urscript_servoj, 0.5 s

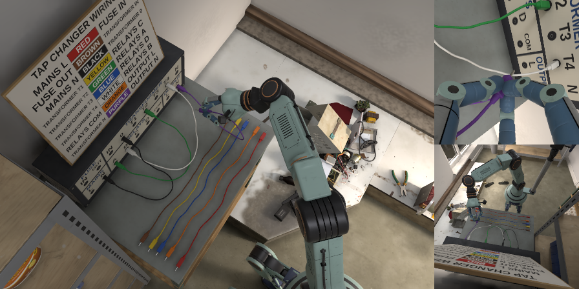R joints 45 13 80 60 64 -27, 575 -264 151, 69 27 -67, 63 -67 39, 3, tips 0 -12 145, 3 2 141, -11 7 145. Torso joints 20. Base. Camera 298 244 1246, 16 -36 -92, -84 -54 7
servoj([0.7811, 0.2330, 1.4048, 1.0465, 1.1217, -0.4655])
rq_move(250)
set_thumb([0.000, -0.012, 0.145])
set_index([0.003, 0.002, 0.141])
set_middle([-0.011, 0.007, 0.145])
set_torso([0.020])
set_base([0.000, 0.000, 0.0000])

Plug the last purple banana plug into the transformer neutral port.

servoj([0.6939, 0.3866, 1.1528, 0.9138, 0.8562, -0.0491])
rq_move(255)
set_thumb([-0.001, 0.003, 0.136])
set_index([0.003, 0.001, 0.141])
set_middle([0.005, -0.012, 0.130])
